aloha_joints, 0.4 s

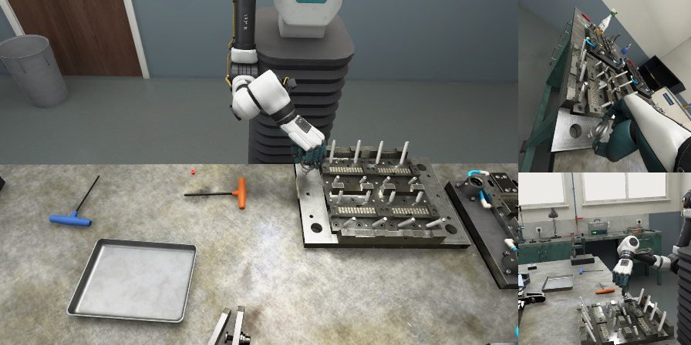R joints 12 1 104 -143 86 126, 446 -25 73, 15 8 -99, 49 86 14, 24, tips 15 19 124, 15 74 125, 6 44 72, -10 40 65, -21 39 58. Torso joints 391. Camera 1022 -208 686, -66 6 -75, 5 100 5
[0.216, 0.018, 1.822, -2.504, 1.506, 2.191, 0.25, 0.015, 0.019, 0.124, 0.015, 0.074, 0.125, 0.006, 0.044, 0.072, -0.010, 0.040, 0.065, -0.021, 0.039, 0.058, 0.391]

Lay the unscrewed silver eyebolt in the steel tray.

[0.213, 0.017, 1.826, -2.509, 1.505, 2.195, 0.00, 0.017, 0.042, 0.118, 0.018, 0.049, 0.118, 0.006, 0.044, 0.069, -0.010, 0.040, 0.061, -0.020, 0.040, 0.055, 0.391]
